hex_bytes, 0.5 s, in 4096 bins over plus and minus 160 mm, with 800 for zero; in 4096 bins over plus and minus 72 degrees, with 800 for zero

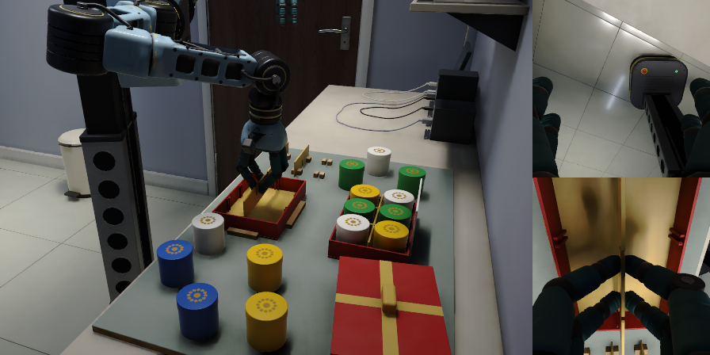R -8 397 813, -4 100 6, -94 -6 34, 0, tips 19 -6 131, 19 7 131, -19 7 131, -19 -6 130. L 64 169 1544, 0 100 0, 7 0 -100, 112, tips 19 66 131, 19 -66 131, -19 -66 131, -19 66 131. Base. Camera 475, 0 43 90, 100 0 0

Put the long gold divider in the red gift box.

7E77F49027FF850804FFF8008008008008008008008008008008008007FE8017FF800800800000800800800800800800800800800800800800800800800
